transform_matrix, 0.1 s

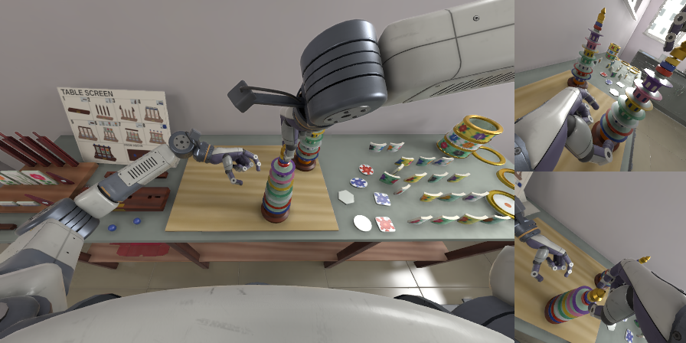R 404 -66 323, -1 0 -100, 100 1 -1, 17, tips 16 24 124, 15 69 125, 7 44 65, -10 42 58, -22 40 52. L 450 24 159, -61 -61 -50, -71 71 0, 41, tips 15 -9 117, 15 -86 118, 7 -43 74, -10 -40 66, -21 -39 59. Base. Head 0 52. Camera 125 0 599, 62 0 -79, 0 -100 0
right matrix: -0.012 1.000 -0.012 0.404 1.000 0.012 0.001 -0.066 0.001 -0.012 -1.000 0.323; gripper: 0.017; thumb: 0.016 0.024 0.124; index: 0.015 0.069 0.125; middle: 0.007 0.044 0.065; ring: -0.010 0.042 0.058; little: -0.022 0.040 0.052
left matrix: -0.354 -0.708 -0.610 0.450 -0.355 0.706 -0.613 0.024 0.865 0.000 -0.502 0.159; gripper: 0.041; thumb: 0.015 -0.009 0.117; index: 0.015 -0.086 0.118; middle: 0.007 -0.043 0.074; ring: -0.010 -0.040 0.066; little: -0.021 -0.039 0.059
base: 0.000 0.000 0.000
head: 0.002 0.908

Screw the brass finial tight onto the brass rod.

right matrix: -0.488 0.873 -0.013 0.404 0.873 0.488 0.003 -0.065 0.009 -0.010 -1.000 0.323; gripper: 0.018; thumb: 0.015 0.024 0.124; middle: 0.007 0.044 0.071; ring: -0.010 0.040 0.063; little: -0.021 0.038 0.056
left matrix: -0.354 -0.708 -0.611 0.450 -0.355 0.706 -0.612 0.025 0.865 0.000 -0.502 0.159; thumb: 0.015 -0.008 0.117; index: 0.015 -0.085 0.118; middle: 0.007 -0.044 0.073; ring: -0.010 -0.040 0.065
